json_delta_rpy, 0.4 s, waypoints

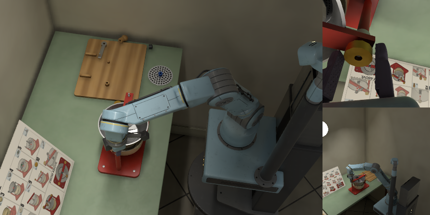R 501 293 192, 0 0 -100, -52 86 0, 43. Base. Camera 324 932 1473, 4 -55 -84, -99 -13 4

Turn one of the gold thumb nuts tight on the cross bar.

{"arm": {"position": {"x": -2.1, "y": -4.8, "z": 0.6}, "rotation": {"roll": 0.0, "pitch": 0.0, "yaw": 14.2}, "grip": 0.00}}
